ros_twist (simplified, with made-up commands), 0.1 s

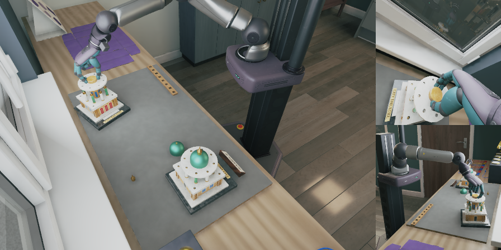R 754 -20 184, -1 0 -100, 100 5 -1, 32, tips 15 22 125, 24 69 126, 6 70 125, -10 42 56, -22 42 51. Base. Camera 603 901 798, -18 -66 -73, -96 27 -1

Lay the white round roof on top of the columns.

twist: {linear: {x: 0.002, y: 0.000, z: -0.009}, angular: {x: 0.00, y: 0.00, z: 0.00}}
gripper: {position: 0.018}
thumb: {thumb_x: 0.000, thumb_y: 0.000, thumb_z: 0.000}
index: {index_x: 0.000, index_y: 0.000, index_z: 0.000}
middle: {middle_x: 0.000, middle_y: 0.000, middle_z: 0.000}
ring: {ring_x: 0.000, ring_y: 0.000, ring_z: 0.000}
little: {little_x: 0.000, little_y: 0.000, little_z: 0.000}
cmd_vel: {linear: {x: 0.000, y: 0.000}, angular: {z: 0.00}}
